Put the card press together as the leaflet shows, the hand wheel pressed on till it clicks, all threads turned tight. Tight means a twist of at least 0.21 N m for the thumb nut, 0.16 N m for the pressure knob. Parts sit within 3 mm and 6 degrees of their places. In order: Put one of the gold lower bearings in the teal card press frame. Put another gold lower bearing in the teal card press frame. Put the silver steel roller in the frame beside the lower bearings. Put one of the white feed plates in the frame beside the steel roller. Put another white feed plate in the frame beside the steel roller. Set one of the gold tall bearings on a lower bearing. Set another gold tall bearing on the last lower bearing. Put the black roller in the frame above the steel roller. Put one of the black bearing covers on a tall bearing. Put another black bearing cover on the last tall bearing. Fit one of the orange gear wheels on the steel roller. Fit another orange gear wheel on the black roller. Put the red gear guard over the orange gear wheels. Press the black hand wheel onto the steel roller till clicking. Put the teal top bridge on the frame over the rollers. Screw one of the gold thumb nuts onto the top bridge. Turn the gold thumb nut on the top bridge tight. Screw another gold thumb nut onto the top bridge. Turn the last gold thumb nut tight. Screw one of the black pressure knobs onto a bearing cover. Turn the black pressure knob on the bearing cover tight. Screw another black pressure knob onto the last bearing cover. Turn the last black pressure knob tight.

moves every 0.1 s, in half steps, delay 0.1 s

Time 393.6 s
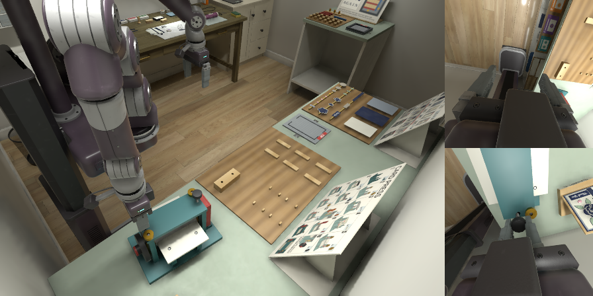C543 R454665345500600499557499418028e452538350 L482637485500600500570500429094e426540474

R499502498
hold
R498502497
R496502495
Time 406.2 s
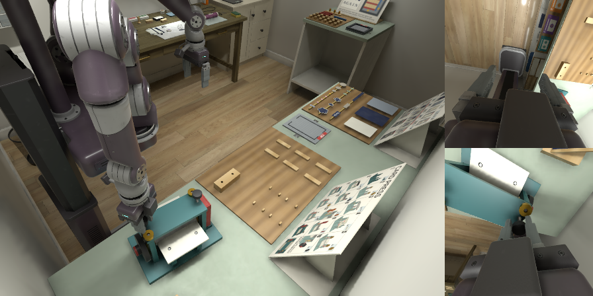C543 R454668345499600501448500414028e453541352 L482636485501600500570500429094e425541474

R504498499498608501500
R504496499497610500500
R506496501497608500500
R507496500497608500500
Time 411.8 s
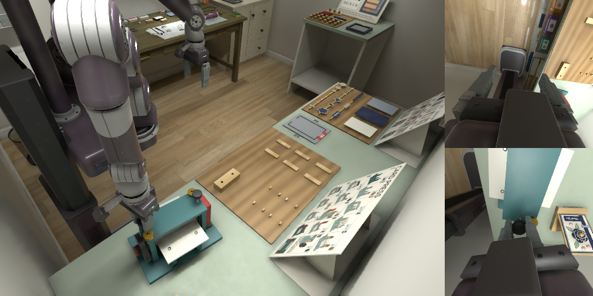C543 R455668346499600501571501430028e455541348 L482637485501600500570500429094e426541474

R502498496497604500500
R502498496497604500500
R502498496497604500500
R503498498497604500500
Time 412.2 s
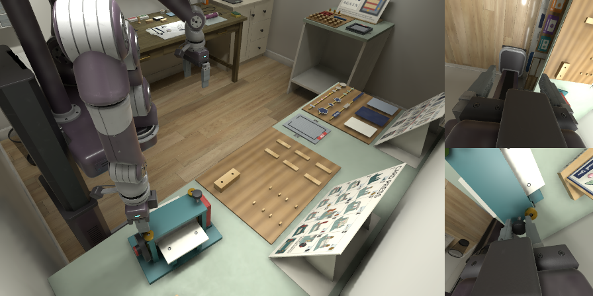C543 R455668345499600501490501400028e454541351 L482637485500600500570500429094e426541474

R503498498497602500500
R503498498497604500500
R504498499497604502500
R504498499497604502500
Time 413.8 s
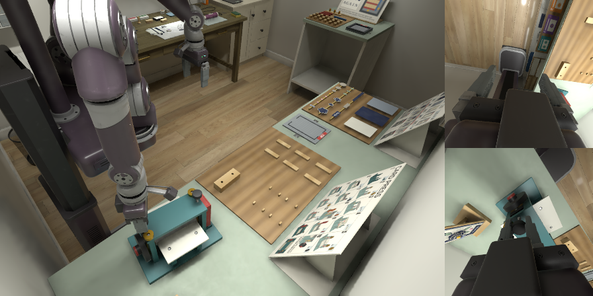C543 R453668346497600501501499600028e453542354 L481636485501600500570499429094e426541474

R515498489495604496500
R513498488495604496500
R513498488495604496500
R512498486495602496500
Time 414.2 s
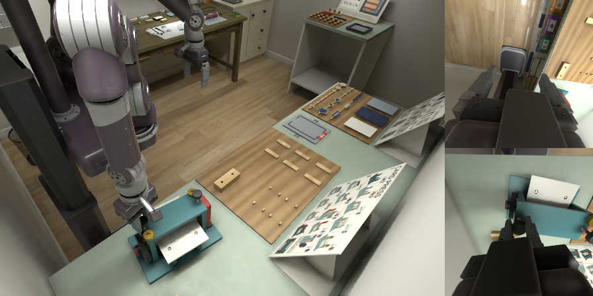C543 R453668347498600502572501570028e453542354 L481636486501600500570499429094e426541474

R512498486495596496511
R511498485496560498500
R509500489497514500500
R503498498497460500500
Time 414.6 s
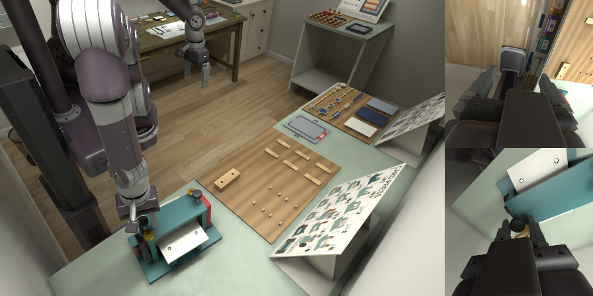C543 R455669345498600501593501537039e454542354 L482637485500600500570500429094e426541474

R497496502500418500500
R496496505500402500500
R498498504500398500500
R500500503500400500500
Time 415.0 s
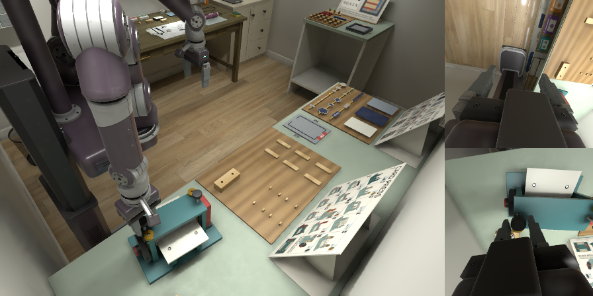C543 R455668345499600500551501586039e454541354 L482637485500600500570500429094e426541474

R500500503501400502500
R500498503500400500500
R500498503500400500500
R497498502500398500500
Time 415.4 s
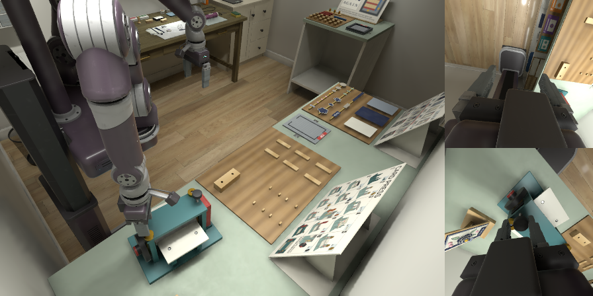C543 R455668345499600500466500594040e454541354 L482637485500600500570500429094e426541474

R496498501500400500500
R497500500501400502500
R497500500501400502500
R499500498500400500500
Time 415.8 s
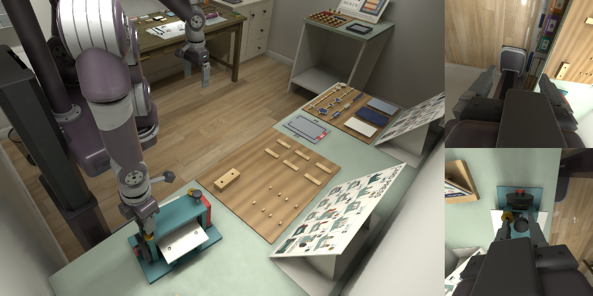C543 R455668345499600500414499551040e454541353 L482637485500600500570500429094e426541474

R499498498500400500500
R499498498500398500500
R499500498500398500500
R498500501500400500500
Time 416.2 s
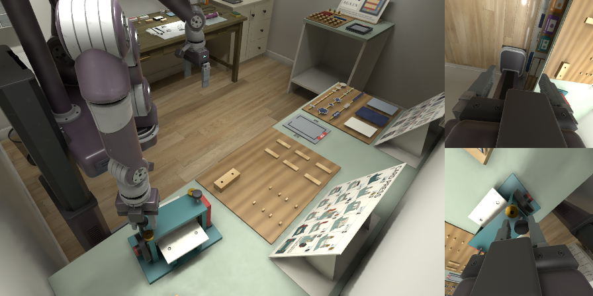C543 R455669345499600500406499466039e454541353 L482637485500600500570500429094e426541474

R498498504500402500500
R496498505500400500500
R495498504500400500500
R497498502500400500500e501500492
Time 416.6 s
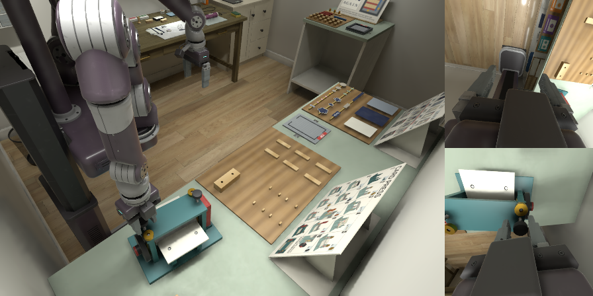C543 R455668345499600500449500414039e454541353 L482637485500600500570500429094e426541474

R498500501501402502500
R498500501501402502500e504500482
R498500501502398499500
R497498502502398499500
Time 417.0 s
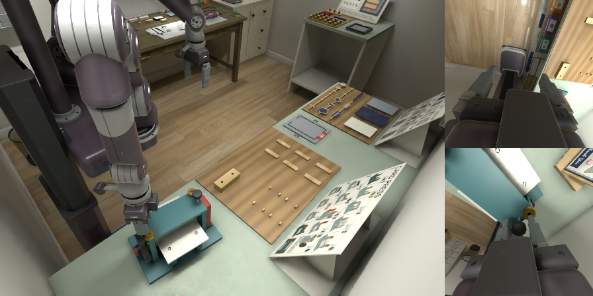C543 R455669345499600501525501403039e454541350 L482637485500600500570500429094e426541474

R497498502500400500500
R497500502500400500500
R498500501500406500500
R498500501500442500500
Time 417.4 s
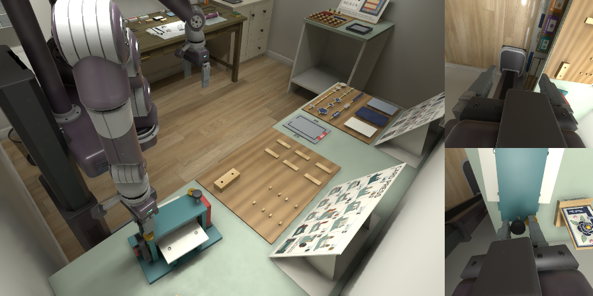C543 R455669345499600500587501451039e455541348 L482637485500600500570500429094e425541474

R498498501500480500500
R498498501
hold
R498498501500502500461
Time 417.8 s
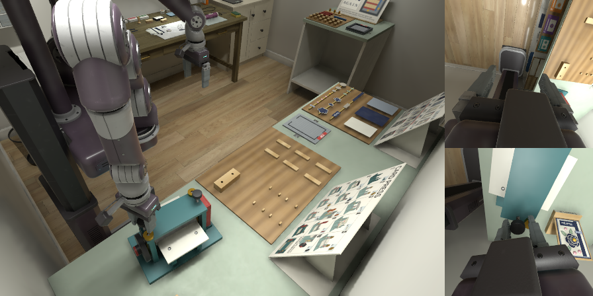C543 R455669345499600500589501454039e455541347 L482637485500600500570500429094e425541474

hold
R502498496497508500500
R502498496497544500500
R502498496497582500500
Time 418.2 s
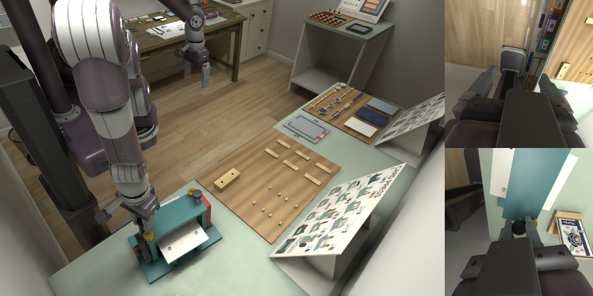C543 R455668346498600501581502442028e455541347 L482636485500600500570500429094e426541474

R502498496497600500500
R502498496497602500500
R502498496497602500500
R502498496497602500500
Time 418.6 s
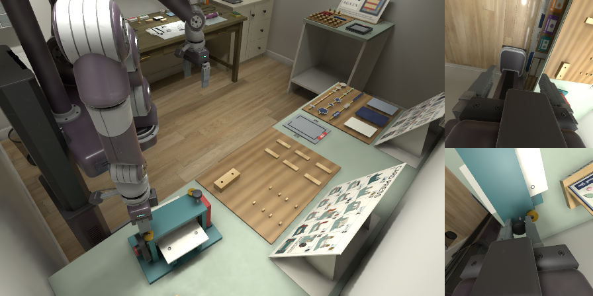C543 R455669345499600501508501400028e454541351 L482637485500600500570500429094e426541474

R503498498496602501500
R503498498496604501500
R503498498497602500500
R504498499497602500500
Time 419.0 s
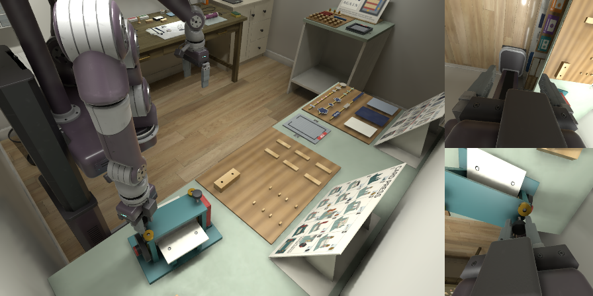C543 R454669345499600501443500418028e454541352 L482636485501600500570500429094e426541474

R504498499497602500500
R504498499498602501500
R507498500498602501500
R507498500498604501500
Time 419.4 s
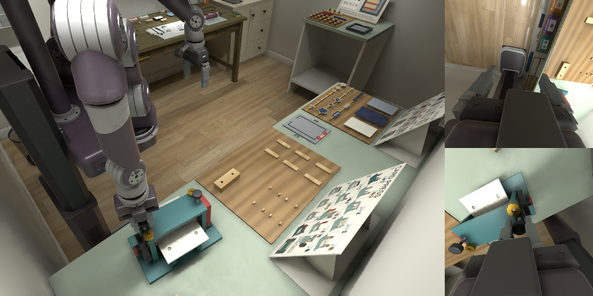C543 R454669345499600501402499482028e453542353 L481636485501600500570500429094e426541474

R509498499498602501500
R509498499498604501500
R510498497497604500500
R510498497497602500500
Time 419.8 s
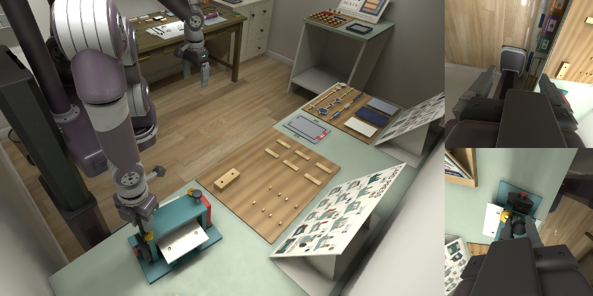C543 R453669345498600500417499556028e453542354 L481636485501600500570499429094e425541474

R512498496499604498500
R514498495499604498500
R514498495498602497500
R514500492498602497500
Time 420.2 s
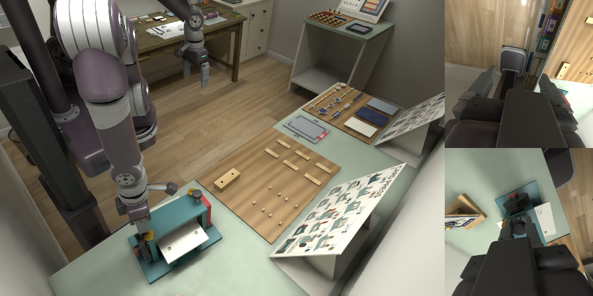C543 R453669346497600500481499598028e453542354 L481636485501600500570499429094e426541474

R514500492498604497500
R513500491496604495500
R515500489495604496500
R513500488495602496500
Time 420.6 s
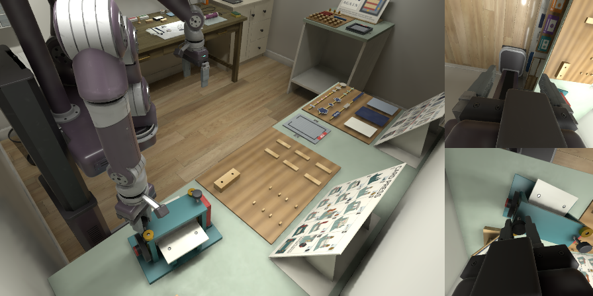C543 R453669347497600502557500582028e453542354 L481636486501600500570499429094e426541474

R512500486495602496500
R512498486496596498511
R511498485496558498500
R505500494497514500500
